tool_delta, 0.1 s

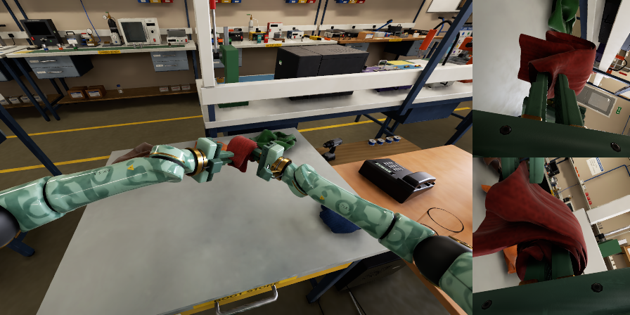R 31 362 476, -74 -2 67, 12 -99 10, 4. L -24 356 423, 60 45 66, 31 -89 33, 10. Base. Head -3 40. Camera 1316, 0 64 76, 100 0 0

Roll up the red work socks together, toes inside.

R500500500500500500496 L500500500500500500500 B500500500
